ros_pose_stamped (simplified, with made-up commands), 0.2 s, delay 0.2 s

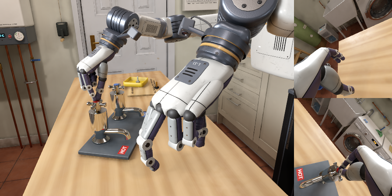R 741 48 154, 2 1 -100, 96 29 2, 0, tips 14 42 125, 17 52 125, 6 44 67, -10 41 60, -22 40 54. L 632 391 173, 0 0 -100, -96 -29 0, 77, tips 15 -1 125, 24 -93 126, 6 -93 125, -10 -41 66, -21 -39 60. Base. Camera 742 671 368, -22 -91 -35, -97 25 -4
right_pose: {position: {x: 0.7411, y: 0.0481, z: 0.1543}, orientation: {x: 0.594, y: 0.804, z: 0.010, w: 0.003}}
right_gripper: {position: 0.0000}
right_thumb: {thumb_x: 0.0143, thumb_y: 0.0421, thumb_z: 0.1251}
right_index: {index_x: 0.0165, index_y: 0.0521, index_z: 0.1254}
right_middle: {middle_x: 0.0061, middle_y: 0.0439, middle_z: 0.0674}
right_ring: {ring_x: -0.0102, ring_y: 0.0410, ring_z: 0.0600}
right_little: {little_x: -0.0216, little_y: 0.0404, little_z: 0.0543}
left_pose: {position: {x: 0.6317, y: 0.3906, z: 0.1728}, orientation: {x: 0.802, y: -0.597, z: 0.000, w: 0.001}}
left_gripper: {position: 0.0770}
left_thumb: {thumb_x: 0.0149, thumb_y: -0.0010, thumb_z: 0.1247}
left_index: {index_x: 0.0239, index_y: -0.0927, index_z: 0.1256}
left_middle: {middle_x: 0.0061, middle_y: -0.0933, middle_z: 0.1248}
left_ring: {ring_x: -0.0100, ring_y: -0.0405, ring_z: 0.0657}
left_little: {little_x: -0.0211, little_y: -0.0392, little_z: 0.0595}
base: {forward: 0.0000, left: 0.0000, turn_left: 0.000}

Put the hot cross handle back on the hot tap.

right_pose: {position: {x: 0.7408, y: 0.0480, z: 0.1563}, orientation: {x: 0.594, y: 0.805, z: 0.002, w: -0.001}}
right_thumb: {thumb_x: 0.0161, thumb_y: 0.0527, thumb_z: 0.1208}
right_index: {index_x: 0.0184, index_y: 0.0437, index_z: 0.1217}
right_middle: {middle_x: 0.0061, middle_y: 0.0439, middle_z: 0.0663}
right_ring: {ring_x: -0.0102, ring_y: 0.0420, ring_z: 0.0590}
right_little: {little_x: -0.0212, little_y: 0.0407, little_z: 0.0538}
left_pose: {position: {x: 0.6339, y: 0.3910, z: 0.1719}, orientation: {x: 0.802, y: -0.597, z: 0.000, w: 0.002}}
left_gripper: {position: 0.0771}
left_index: {index_x: 0.0239, index_y: -0.0936, index_z: 0.1256}
left_middle: {middle_x: 0.0060, middle_y: -0.0939, middle_z: 0.1255}
left_little: {little_x: -0.0208, little_y: -0.0393, little_z: 0.0597}
